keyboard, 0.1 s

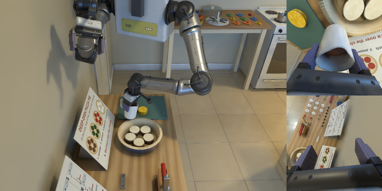R -199 407 828, 4 70 -71, -85 -35 -40, 94. L -63 877 1088, -19 97 14, -57 0 -82, 70. Base. Camera 1044, 1 60 80, 100 -1 0

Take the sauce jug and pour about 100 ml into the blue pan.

L> r2 s10 i1 q2 j3 x12
